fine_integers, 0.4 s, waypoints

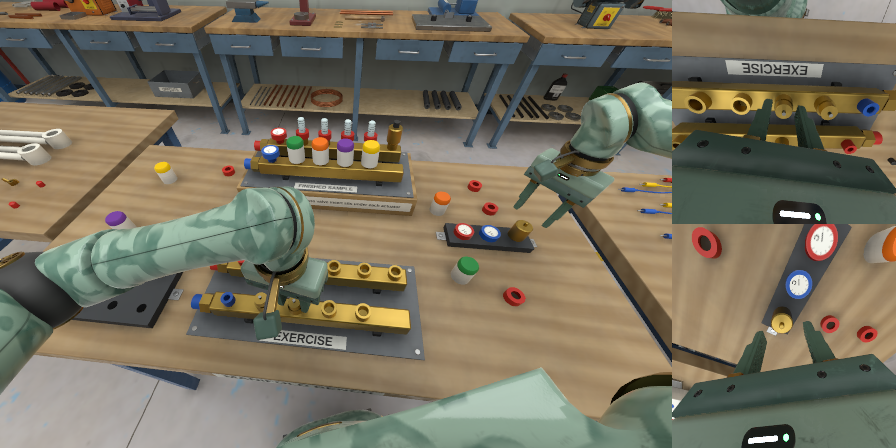R 393 -516 983, 0 1 -100, 94 35 0, 52. L 329 9 962, 1 1 -100, 50 86 1, 32. Base. Head -14 50. Camera 137 -19 1381, 62 -15 -77, -24 -97 0
39336,-51581,98306,-17886,-25775,-113,5236,32903,852,96151,8195,30260,211,3246,0,0,0,-2406,8714

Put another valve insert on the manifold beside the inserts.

39291,-51579,98352,-17868,-25781,-108,5236,33856,4737,101151,8179,30183,252,3246,-5,3,2,-2399,8716
